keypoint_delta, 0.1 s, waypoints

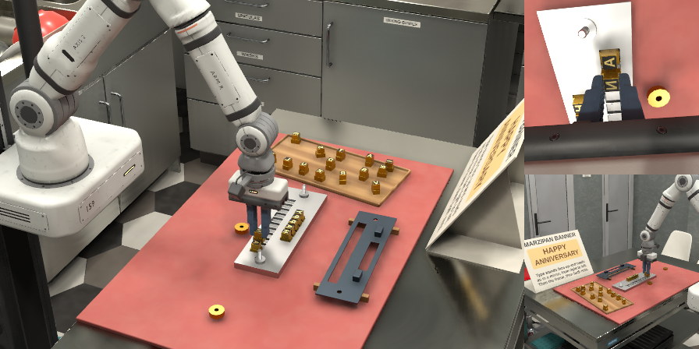R -26 1045 1453, 0 100 -1, -92 1 38, 15. Base. Camera 1982, -1 53 85, 100 2 0

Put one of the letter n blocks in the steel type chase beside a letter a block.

R500503500496501502505500498 B501500500
